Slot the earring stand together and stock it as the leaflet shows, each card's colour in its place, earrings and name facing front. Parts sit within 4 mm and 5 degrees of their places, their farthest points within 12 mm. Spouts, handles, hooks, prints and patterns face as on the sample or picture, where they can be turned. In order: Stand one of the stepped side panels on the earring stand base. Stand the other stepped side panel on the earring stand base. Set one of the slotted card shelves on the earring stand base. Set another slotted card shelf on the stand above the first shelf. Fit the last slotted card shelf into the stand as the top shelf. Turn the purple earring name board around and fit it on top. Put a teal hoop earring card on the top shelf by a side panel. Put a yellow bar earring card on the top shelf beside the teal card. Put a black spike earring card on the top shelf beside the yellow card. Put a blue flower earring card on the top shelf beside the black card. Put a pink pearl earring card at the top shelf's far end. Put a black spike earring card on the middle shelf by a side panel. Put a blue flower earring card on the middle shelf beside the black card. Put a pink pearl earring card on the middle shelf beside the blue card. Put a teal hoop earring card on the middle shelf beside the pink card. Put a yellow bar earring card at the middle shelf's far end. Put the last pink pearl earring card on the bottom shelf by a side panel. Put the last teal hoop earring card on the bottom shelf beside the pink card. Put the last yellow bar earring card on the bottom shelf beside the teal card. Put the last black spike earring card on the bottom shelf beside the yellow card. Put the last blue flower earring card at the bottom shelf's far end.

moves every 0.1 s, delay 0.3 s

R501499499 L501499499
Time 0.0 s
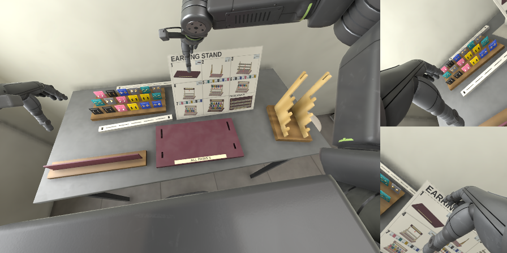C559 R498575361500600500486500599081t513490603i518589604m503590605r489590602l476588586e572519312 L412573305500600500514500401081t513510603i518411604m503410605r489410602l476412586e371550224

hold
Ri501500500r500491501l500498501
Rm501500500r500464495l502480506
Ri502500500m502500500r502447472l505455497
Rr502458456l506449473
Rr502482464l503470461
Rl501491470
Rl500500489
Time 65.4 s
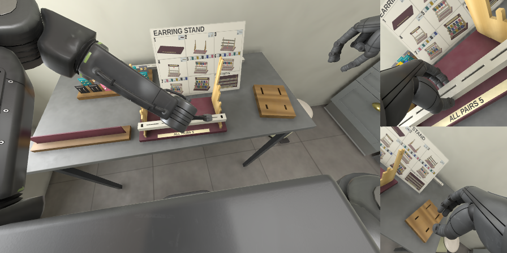C559 R588550323500600500485500599022t513522604i519556605m506557605r492534556l482532550e627539242 L493611323501600500518500402021t512479604i521446605m506445605r492467549l483468545e437521301

hold
L500503499
L499506499
L499509498
L500509498
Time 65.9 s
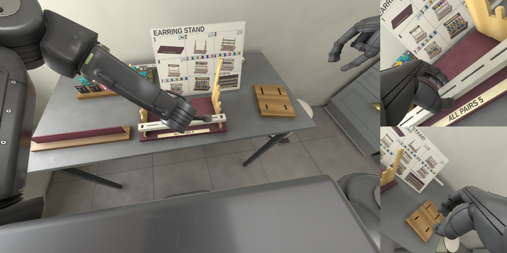C559 R588550323500600500485500599022t513522604i519556605m506557605r492534556l482532550e627539242 L492612323501600500518500402021t512479604i521446605m506445605r492467549l483468545e437521301

L499508498
L499508498
L498508498
L498510498
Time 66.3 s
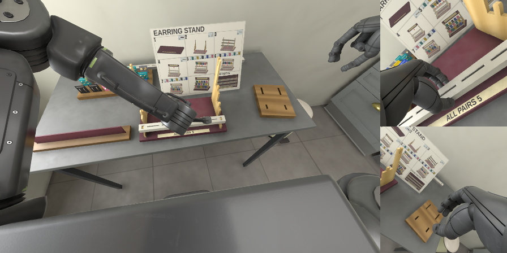C559 R588550323500600500485500599022t513522604i519556605m506557605r492534556l482532550e627539242 L492615322501600500518500402021t512479604i521446605m506445605r492467549l483468545e438523302

hold
hold
hold
Lt503475491i498513495m499510496l500500501
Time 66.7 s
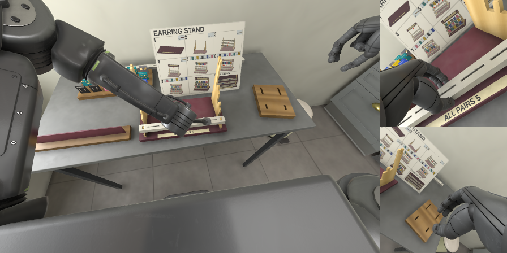C559 R588550323500600500485500599022t513522604i519556605m506557605r492534556l482532550e627539243 L492616323502600501518500402021t512479604i521445605m506444604r492467549l483468545e438524303

L499507499t501491498i499505499m500504499l499500500
L499506499t500501500i500499500m500500501l500500499
L499504499t500501500m500499500l501500500
Lt500501500i500498500m500498500l501500500
L499498498t500501500i500498500m500498500
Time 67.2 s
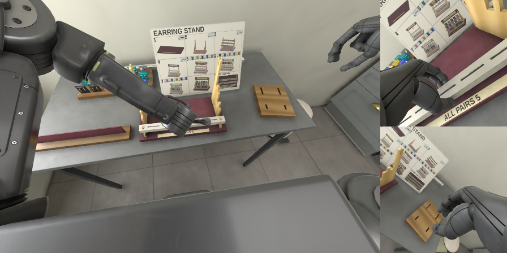C559 R588550323500600500485500599022t513522604i519556605m506557605r492534556l482532550e627539243 L492616323502600501518500402022t512479604i521445605m506444604r492467549l483468546e438524303

Lt500505500i500493500m500494500r500500501l500500501
L499497499t501505500i499494500m500494500r500500503l500500503
L499492500t501503500l500500502
L499485500t501500500m499499501
